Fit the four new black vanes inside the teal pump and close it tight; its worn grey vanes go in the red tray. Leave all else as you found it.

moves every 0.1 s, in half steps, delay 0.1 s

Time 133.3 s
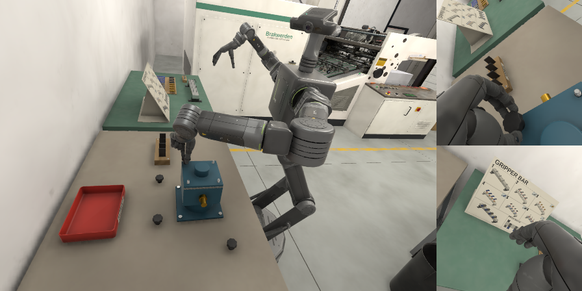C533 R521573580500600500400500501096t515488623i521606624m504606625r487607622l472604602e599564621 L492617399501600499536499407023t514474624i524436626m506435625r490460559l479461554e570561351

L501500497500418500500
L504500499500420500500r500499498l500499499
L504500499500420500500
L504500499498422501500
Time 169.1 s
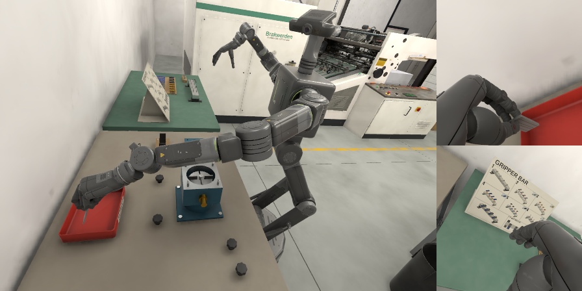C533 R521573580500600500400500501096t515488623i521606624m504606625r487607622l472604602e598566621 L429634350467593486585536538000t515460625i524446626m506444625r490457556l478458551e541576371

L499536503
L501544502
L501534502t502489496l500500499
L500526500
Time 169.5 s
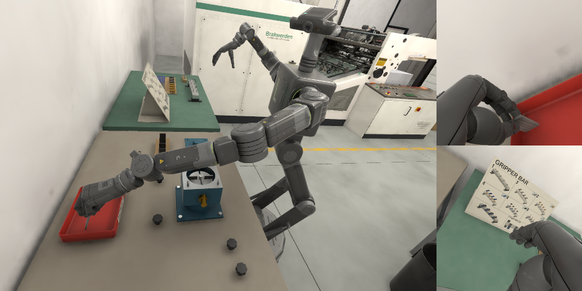C533 R521573580500600500400500501096t515488623i521606624m504606625r487607622l472604602e599564621 L429643351467593485585536538000t515460625i524446626m506444625r490457556l478458551e539579374

L502514499
L502508499t502492498i499504499m500503499
Lt500497499i500501499m500501499
Lt500501500i500499500m500499500
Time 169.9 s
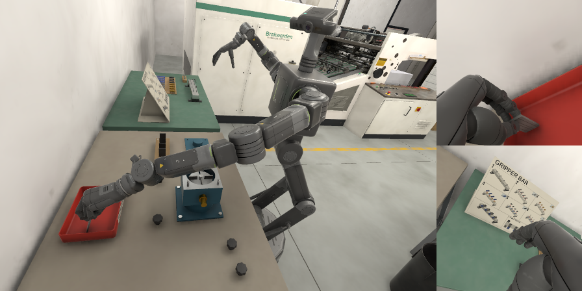C533 R521573580500600500400500501096t515488623i521606624m504606625r487607622l472604602e599564621 L429646350467593485585536538000t515460625i524445626m506444625r490456556l478458551e538582376

L502498499t500501500i500499500m500499500
Lt500502500i500498500m500498500
Lt500502500i500498500m500497500
Lt500506500i500495500m500495500r500501501l500500501
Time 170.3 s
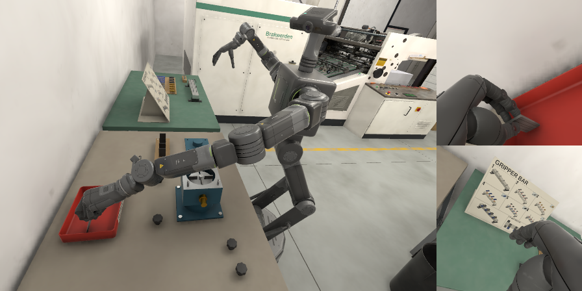C533 R521573580500600500400500501096t515488623i521606624m504606625r487607622l472604602e599564621 L429646350467593485585536538005t515462625i525443626m506442625r490456556l478458550e538583376

Lt500507500i499494500m500495500r500501502l500501503
Lm500498500r500501505l501502506
Lr500503505l501501504
Lr500502506
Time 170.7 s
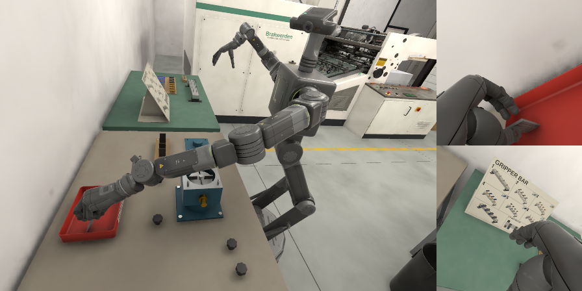C533 R521573580500600500400500501096t515488623i521606624m504606625r487607622l472604602e599564621 L429646350467593485585536538017t514469625i524437626m506437625r490458560l478460555e538583376

Lr500501505l500500502
hold
Lr500500502
Ll500500502
hold
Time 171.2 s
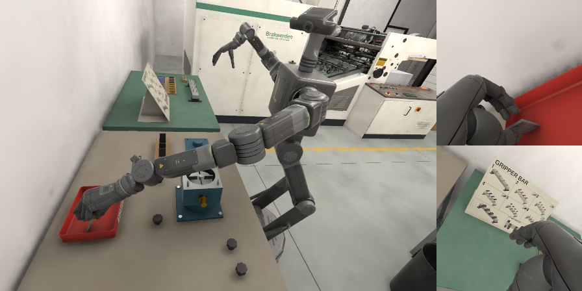C533 R521573580500600500400500501096t515488623i521606624m504606625r487607622l472604602e599564621 L429646350467593485585536538017t514469625i524437626m506438625r490460566l478460558e538583376

Ll501500501
L500496500
L502486499l501501501
L503472501
L504454507500504500500
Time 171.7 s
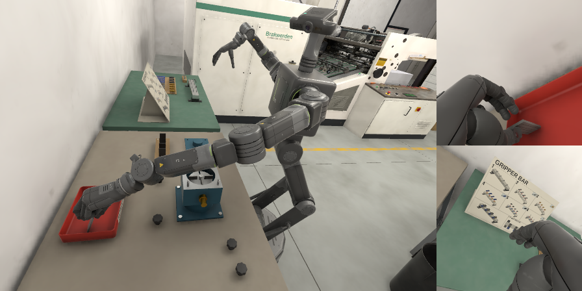C533 R521573580500600500400500501096t515488623i521606624m504606625r487607622l472604602e599564621 L429645350467593485585536538017t514469625i524437626m506438625r490460566l479461559e538582376

L509444520501510496500t501499500i500501500m500501500
L516454543503524491500e519452473
L522472569505538484500e514458479
L528486588504550478500
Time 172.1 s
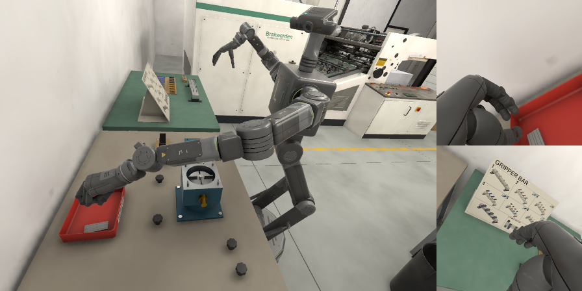C533 R521572580500600500400500501096t515488623i521606624m504606625r487607622l472604602e599564621 L431635357470595490591531527015t515468625i524438626m506438625r490460566l479461560e542574370

L532496601502556474500
L533498613502560474500
L534498621500566473500
L536498627497568476500
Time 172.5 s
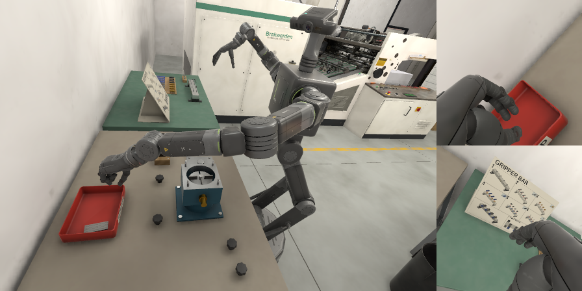C533 R521573580500600500400500501096t515488623i521606624m504606625r487607622l472604602e599564621 L438635380487599500598513488015t515468625i524438626m506439625r490460566l479461560e544571368

L538498628494568481500e476502524
L540498626496568487500e477502526
L540498628498568494500e477508526
L541500625499568498500e477514528
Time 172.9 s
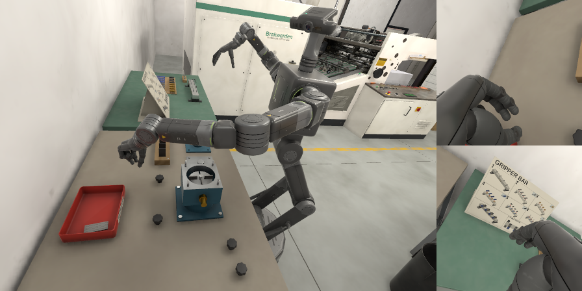C533 R521573580500600500400500501096t515488623i521606624m504606625r487607622l472604602e599564621 L446634407499600500580501440015t515468625i524438626m506439625r490460566l479461560e539572373

L541500625499568498500e470516539
L539500618502564499500e468514544
L537498612502560499500
L529500587500548500500
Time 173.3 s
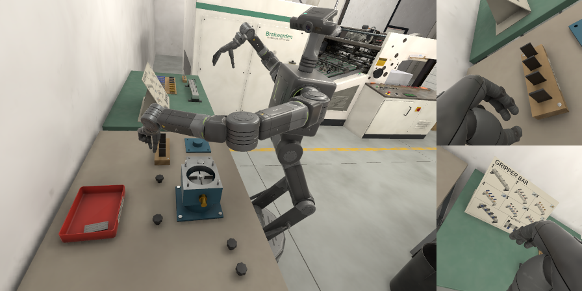C533 R521573580500600500400500501096t515488623i521606624m504606625r487607622l472604602e599564621 L455635434499600500543500409015t515468625i524438626m506439625r490460566l479461560e534575380

L521500560500534500500
L512506532502518499500
L506514511
L503512497
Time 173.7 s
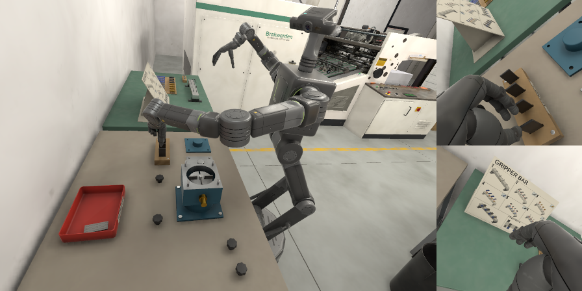C533 R521573580500600500400500501096t515488623i521606624m504606625r487607622l472604602e599564621 L458636446500600500522500402015t515468625i524438626m506439625r490460566l479461560e529577388

L503504497500500500500
L501498497
hold
hold
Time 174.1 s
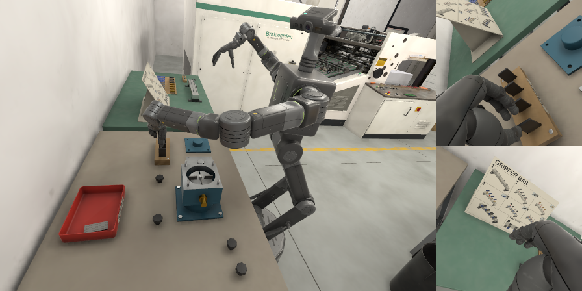C533 R521573580500600500400500501096t515488623i521606624m504606625r487607622l472604602e599564621 L458637446500600500522500402015t515468625i524438626m506439625r490460566l479461560e529578388

L502506499
L502518499
L502526499
L500524500
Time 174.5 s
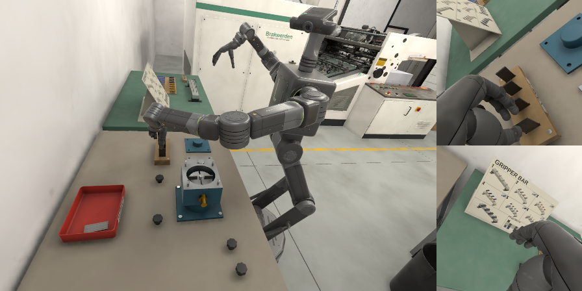C533 R521573580500600500400500501096t515488623i521606624m504606625r487607622l472604602e599564621 L458640446500600500522500402015t515468625i524438626m506439625r490460566l479461560e529579389

L501520497
L501514497
hold
L502502499
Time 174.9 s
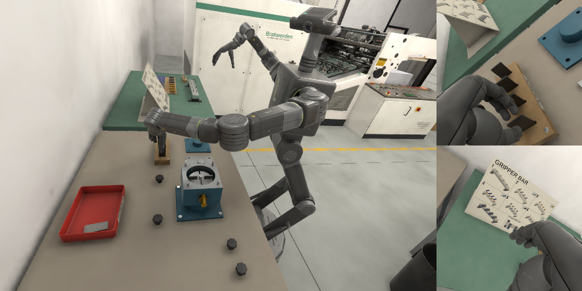C533 R521573580500600500400500501096t515488623i521606624m504606625r487607622l472604602e599564621 L458644446500600500522500402015t515468625i524438626m506439625r490460566l479461560e529582390

Lt500498500i500502500m500501500
Lt500494500i500506500m500505500
Lt500494500i500506500m500505500
Lt500494500i500507500m500505500
